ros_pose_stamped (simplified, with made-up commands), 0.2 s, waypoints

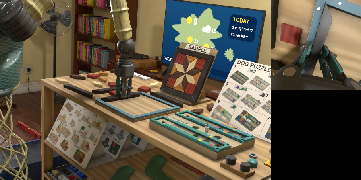R 566 -345 941, 0 0 -100, -14 -99 0, 32. Base. Camera -739 -1576 1486, 72 64 -28, 68 -73 7
pose: {position: {x: 0.5664, y: -0.3454, z: 0.9410}, orientation: {x: 0.998, y: -0.070, z: 0.000, w: 0.001}}
gripper: {position: 0.0324}
base: {forward: 0.0000, left: 0.0000, turn_left: 0.000}

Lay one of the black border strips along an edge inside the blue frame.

pose: {position: {x: 0.5666, y: -0.3456, z: 0.9409}, orientation: {x: 0.998, y: -0.070, z: 0.000, w: 0.000}}
gripper: {position: 0.0400}
base: {forward: 0.0001, left: 0.0000, turn_left: 0.000}
